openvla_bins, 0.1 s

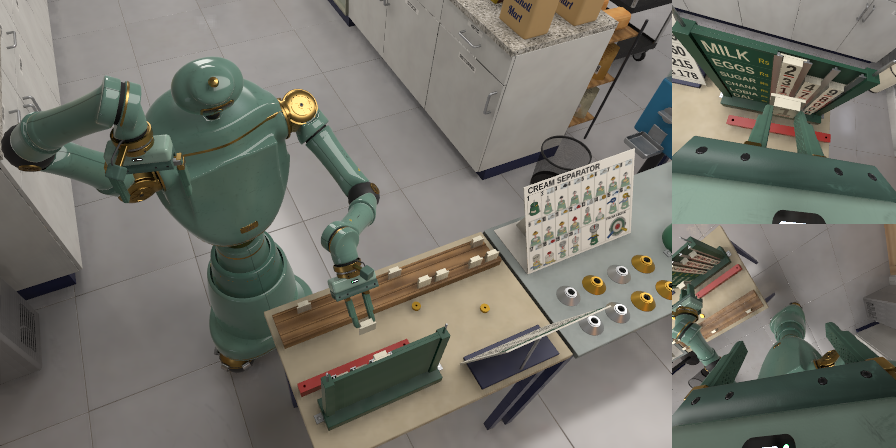R -351 -63 971, 2 65 76, -99 12 -7, 110. L 68 235 1222, 28 95 16, -92 31 -23, 31. Base. Camera 1364, 0 -61 -79

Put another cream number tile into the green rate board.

128 128 128 128 128 128 255 126 136 112 128 128 128 45 128 128 128
